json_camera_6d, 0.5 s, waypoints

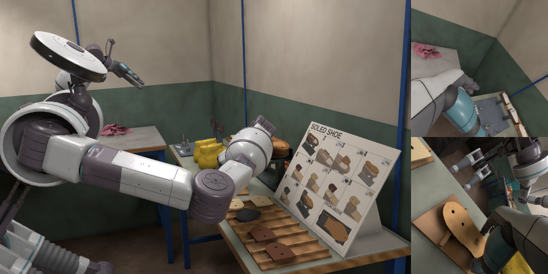R 100 158 1483, 4 73 68, -100 7 -1, 37, tips 21 18 153, 22 98 154, 9 54 82. L -342 -287 1881, 83 55 -2, 3 -9 -100, 119, tips 21 14 152, 30 -130 154, 6 -130 154. Base. Camera 531, -6 -97 -23
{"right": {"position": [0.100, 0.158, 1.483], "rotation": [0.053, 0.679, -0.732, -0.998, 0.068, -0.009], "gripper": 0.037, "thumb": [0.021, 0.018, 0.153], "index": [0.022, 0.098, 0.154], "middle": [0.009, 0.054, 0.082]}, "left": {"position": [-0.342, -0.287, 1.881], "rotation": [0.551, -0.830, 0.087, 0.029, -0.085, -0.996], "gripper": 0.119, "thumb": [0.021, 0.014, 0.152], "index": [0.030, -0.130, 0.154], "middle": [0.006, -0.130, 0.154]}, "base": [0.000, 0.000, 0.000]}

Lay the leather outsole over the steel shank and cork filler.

{"right": {"position": [0.087, 0.098, 1.467], "rotation": [-0.169, 0.689, -0.705, -0.971, 0.007, 0.240], "gripper": 0.023, "thumb": [0.023, 0.043, 0.149], "index": [0.025, 0.073, 0.150], "middle": [0.009, 0.055, 0.079]}, "left": {"position": [-0.342, -0.287, 1.881], "rotation": [0.550, -0.831, 0.086, 0.028, -0.085, -0.996], "gripper": 0.119, "thumb": [0.021, 0.014, 0.152], "index": [0.030, -0.130, 0.154], "middle": [0.006, -0.130, 0.154]}, "base": [0.000, 0.000, 0.000]}
